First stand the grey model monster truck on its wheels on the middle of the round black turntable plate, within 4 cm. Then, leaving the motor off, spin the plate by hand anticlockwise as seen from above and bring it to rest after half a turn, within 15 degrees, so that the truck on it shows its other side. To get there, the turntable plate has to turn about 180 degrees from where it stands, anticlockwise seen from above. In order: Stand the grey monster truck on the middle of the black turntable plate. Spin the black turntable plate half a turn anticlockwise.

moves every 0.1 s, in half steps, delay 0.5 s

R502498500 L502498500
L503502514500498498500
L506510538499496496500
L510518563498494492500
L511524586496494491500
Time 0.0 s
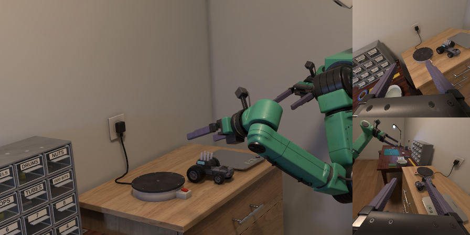C512 R583586678422529445442497581080e676609674 L509583582438536570579525556080e600609546

L513528597495492489500
L514530601497490486500e492510520
L516532601497490486500e481512527
L518534600495488485500e468506513
L522536600494488483500e434486472
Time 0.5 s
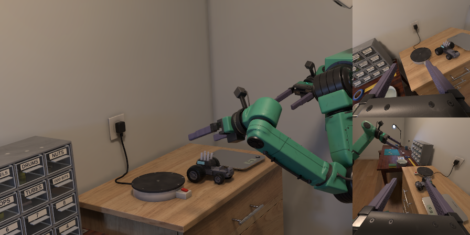C512 R583586678422529445442497581080e676609674 L510586592437540567578522559080e601610548

L524540597496488482500e422488482
L525546593496486480500e431504532
L527546592493486479500e430504554
L534546597493486479500e396480540
R502500500 L535550595495486479500e361448529
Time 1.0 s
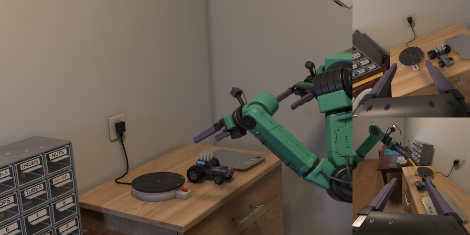C512 R583586678422529445442497581080e676609674 L514594618437549560574516565080e598612552

L530554581493484477500e369436546
L526552572491482477500e407446570
L524542562494486481500e446464571
L523530548497492486500e473480555
L516516527498496490500e487488534
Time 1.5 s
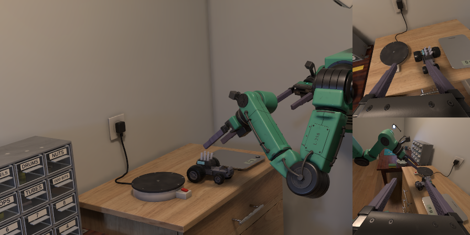C512 R583586678422529445442497581080e676609674 L522608648440564548566506575080e575609558

hold
L500500498
hold
hold
hold
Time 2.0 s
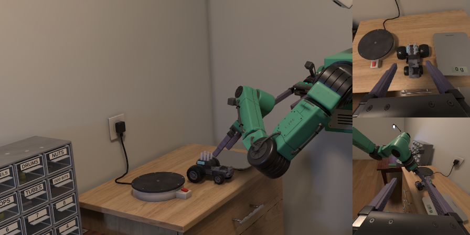C512 R583586678422529445442497581080e676609674 L528619664445575537557501582080e553598574

hold
L501498496
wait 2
L500502500
L493518504e493494497
L485538507e488488492
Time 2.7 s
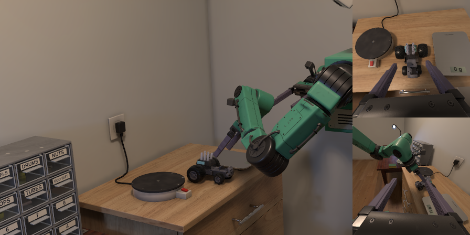C512 R583586678422529445442497581080e676609674 L528620666447577536556500583080e553597575

L480552511500502500500e486484493
L478556513500504500500e485482495
L480546511e484482500
L486532509e484484503
L486524509e487486507
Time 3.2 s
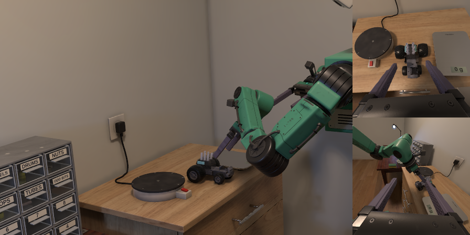C512 R583586678422529445442497581080e676609674 L528622666447577536556500583080e552597575

L487520507502500500460e495492507
L493510504502500500460
L498504500500500500460
L500500500500500500490
L500500498500500500490
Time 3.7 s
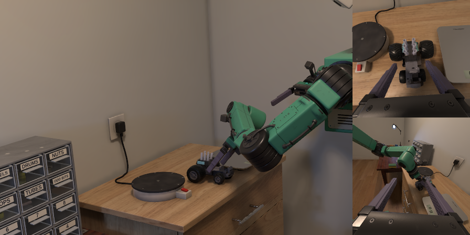C512 R583586678422529445442497581080e676609674 L522635670447577537558501582080e548592575

L502500498500500500490
L502500498
hold
hold
hold
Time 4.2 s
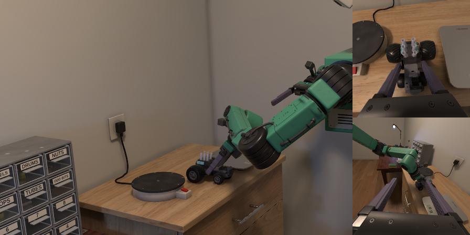C512 R583586678422529445442497581080e676609674 L520638671447577537557500582057e548591576

hold
hold
L500476500
L500450498
L493428495500504500500
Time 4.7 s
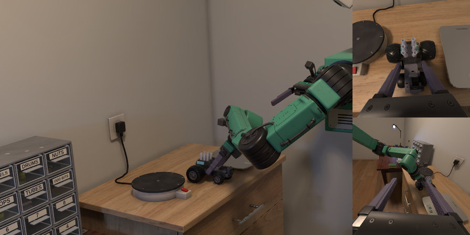C512 R583586678422529445442497581080e676609674 L520638671447577537557500582057e548591576

L483422489500508502500
L454446476500516500500
L425478459500524500500
L410494453502528500500
L407502451502530500500
L409504451500530502500
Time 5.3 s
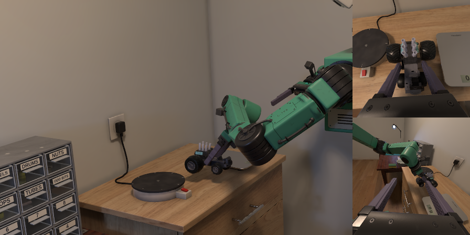C512 R583586678422529445442497581080e676609674 L519629671448577537558500581057e546588576

L410502453500530502500
L414502454500530502500
L419502457500528502500
L439502466500520502500
L460500478500514502500
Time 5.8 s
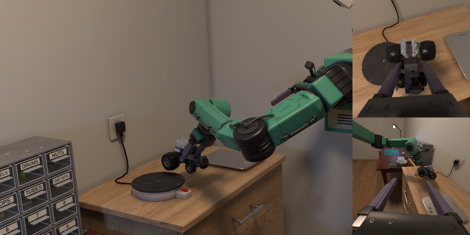C512 R583586678422529445442497581080e676609674 L500622661458577548575499566057e543581562

L483500487500508502500
hold
L504498499
hold
hold
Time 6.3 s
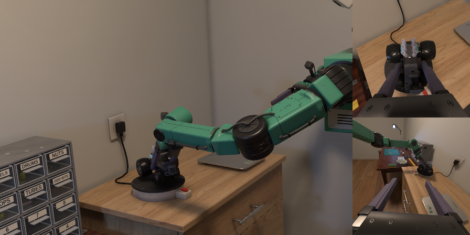C512 R583586678422529445442497581080e676609674 L476624649472577558590499544057e542579561

hold
hold
L502496502
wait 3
L504504499
L504512499
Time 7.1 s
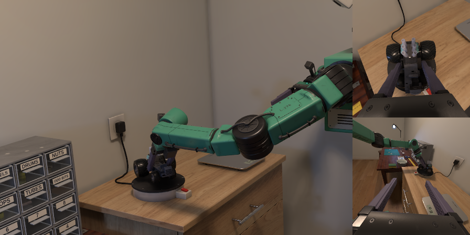C512 R583586678422529445442497581080e676609674 L475624648473577559591500542057e542579562

L502514502
L502510502
L502506500
L502504500500500502523
hold
hold
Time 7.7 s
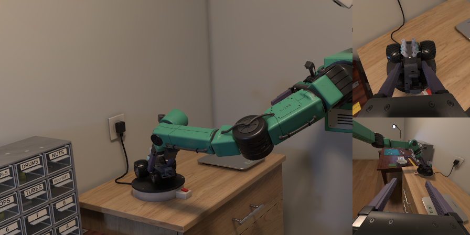C512 R583586678422529445442497581080e676609674 L475625648473577559591500542057e542580562

hold
hold
hold
L506480490
L508462482
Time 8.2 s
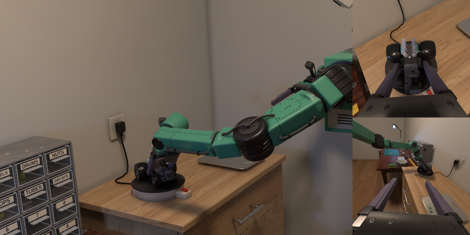C512 R583586678422529445442497581080e676609674 L475627648473576559591500542079e542581562

L505450474500498500500
L495450470500492498460
L470470468498482498460
L443492466498472498460
L429504467498468498460
L429508469498468498460
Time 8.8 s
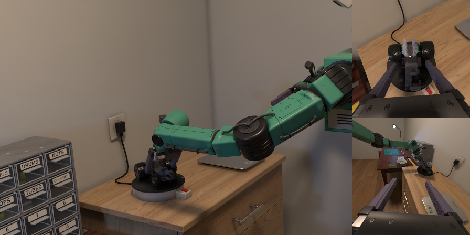C512 R583586678422529445442497581080e676609674 L475625647473576559591500542080e542579560

L446522477498474498500
L464538487498480500500
L486548501498488500500
L505550511
L509542512
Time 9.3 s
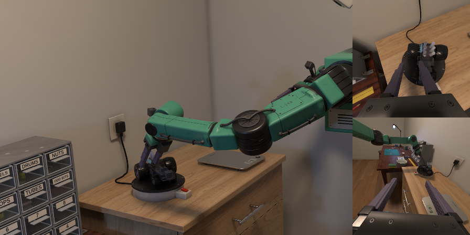C512 R583586678422529445442497581080e676609674 L465618638463578551581500558040e541575559

L508532508
L507524505
L504518501
hold
hold
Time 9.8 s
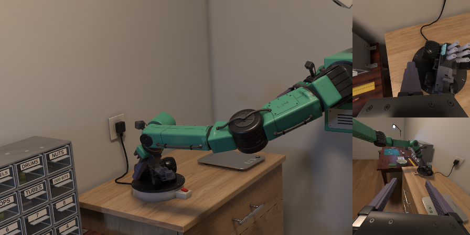C512 R583586678422529445442497581080e676609674 L456628636457579544571499570000e540577567

L507504496500498500500
L514506491500496500500
L527506482500494500500
L536506478498492498500
L547506479498488498500
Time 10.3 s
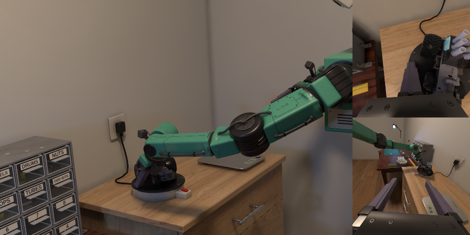C512 R583586678422529445442497581080e676609674 L457635637457579544571500570000e541579568

L556506483500486498500
L559506491500488498500
L559506499499488496500
L559506509499486496500
L557506518500486498500
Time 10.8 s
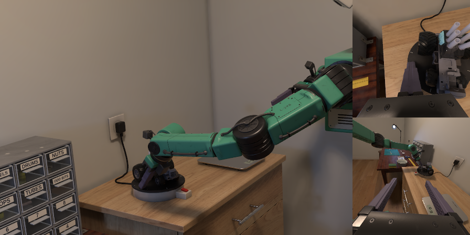C512 R583586678422529445442497581080e676609674 L462635634454578542568500574000e542579561

L553506527500488498500
L549506534500488498500
L542506540500486498500
L535506546500486498500
L528506551500486498500
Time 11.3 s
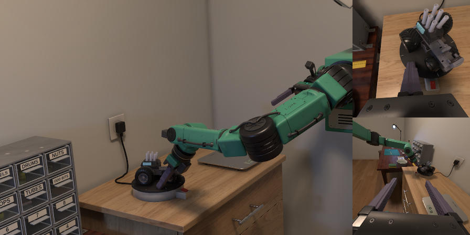C512 R583586678422529445442497581080e676609674 L476635632449578535557501582000e545577550

L520506553500486498500
L510506553500486498500
L504506554500486498500
L495506552500486498500
L489506552500486498500
